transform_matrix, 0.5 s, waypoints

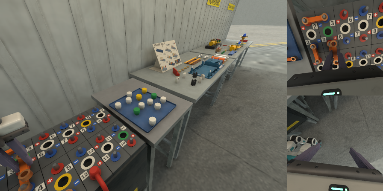R 302 -527 208, 0 0 -100, 0 -100 0, 128. L 398 345 81, 0 0 -100, 62 -78 0, 17. Base. Camera 159 -12 464, 83 -11 -54, -13 -99 0
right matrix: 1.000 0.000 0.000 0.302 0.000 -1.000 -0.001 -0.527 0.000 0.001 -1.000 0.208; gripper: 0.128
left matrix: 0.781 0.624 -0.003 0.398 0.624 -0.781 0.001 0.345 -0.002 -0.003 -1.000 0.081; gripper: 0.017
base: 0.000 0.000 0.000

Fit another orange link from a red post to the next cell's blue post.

right matrix: 1.000 0.000 0.000 0.302 0.000 -1.000 0.000 -0.527 0.000 0.000 -1.000 0.208
left matrix: 0.772 0.636 0.003 0.433 0.636 -0.772 -0.001 0.291 0.001 0.003 -1.000 0.077; gripper: 0.000
